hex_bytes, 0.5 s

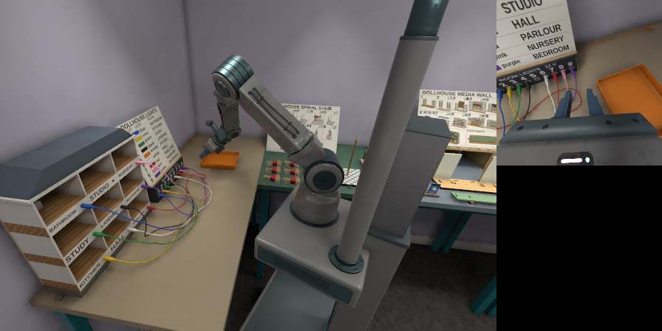R -207 505 1008, -63 72 29, 41 0 91, 28. Base. Camera 1426, 1 49 87, 100 -2 0

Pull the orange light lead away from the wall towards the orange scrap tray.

7F78217F8800800800BFCAC67BB56B
